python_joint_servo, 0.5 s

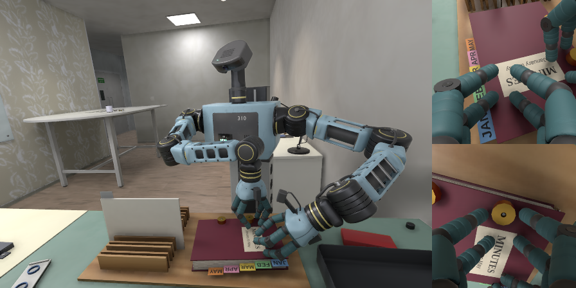R joints 74 -10 -81 79 -107 98 138, 371 141 61, 0 0 -100, -62 78 0, 33, tips 19 -25 131, 19 25 131, -19 19 130, -19 -19 130. L joints 52 71 -64 102 -54 58 -164, 463 198 71, 9 -78 -62, -99 -11 0, 12, tips 18 14 131, 19 -14 131, -19 -14 131, -19 14 131. Torso joints 626. Base. Camera 896 298 438, -87 -43 -24, -43 90 -6
right.servo_j([1.299, -0.175, -1.419, 1.382, -1.873, 1.707, 2.413])
right.gripper.move(0.033)
right.move_thumb(0.019, -0.025, 0.131)
right.move_index(0.019, 0.025, 0.131)
right.move_middle(-0.019, 0.019, 0.130)
right.move_ring(-0.019, -0.019, 0.130)
left.servo_j([0.902, 1.247, -1.112, 1.773, -0.937, 1.015, -2.858])
left.gripper.move(0.012)
left.move_thumb(0.018, 0.014, 0.131)
left.move_index(0.019, -0.014, 0.131)
left.move_middle(-0.019, -0.014, 0.131)
left.move_ring(-0.019, 0.014, 0.131)
torso.move(0.626)
base.move(0.000, 0.000, 0.000)

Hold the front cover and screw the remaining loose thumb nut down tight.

right.servo_j([1.353, -0.190, -1.472, 1.400, -1.803, 1.669, 1.609])
right.gripper.move(0.031)
right.move_thumb(0.019, -0.024, 0.131)
right.move_index(0.019, 0.024, 0.131)
right.move_middle(-0.019, 0.023, 0.131)
right.move_ring(-0.019, -0.023, 0.131)
left.servo_j([0.898, 1.241, -1.117, 1.765, -0.939, 1.016, -2.862])
left.move_thumb(0.018, 0.015, 0.131)
left.move_middle(-0.019, -0.018, 0.133)
left.move_ring(-0.019, 0.015, 0.132)
